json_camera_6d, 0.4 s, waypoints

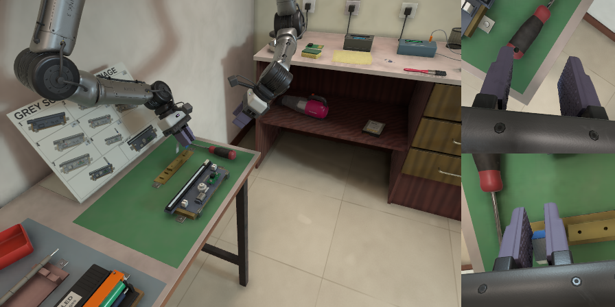R -142 -44 988, 53 80 29, -44 55 -71, 15. L 28 -113 956, -61 63 49, 3 -60 80, 46. Base. Camera 621, -4 -80 -60
{"right": {"position": [-0.142, -0.044, 0.988], "rotation": [0.725, -0.250, -0.642, -0.442, 0.546, -0.712], "gripper": 0.015}, "left": {"position": [0.028, -0.113, 0.956], "rotation": [-0.793, -0.502, -0.346, 0.027, -0.596, 0.803], "gripper": 0.046}, "base": [0.000, 0.000, 0.000]}

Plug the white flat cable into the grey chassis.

{"right": {"position": [-0.084, -0.023, 0.928], "rotation": [0.755, -0.213, -0.620, -0.434, 0.547, -0.716], "gripper": 0.010}, "left": {"position": [0.028, -0.113, 0.956], "rotation": [-0.793, -0.502, -0.345, 0.027, -0.595, 0.803], "gripper": 0.046}, "base": [0.000, 0.000, 0.000]}
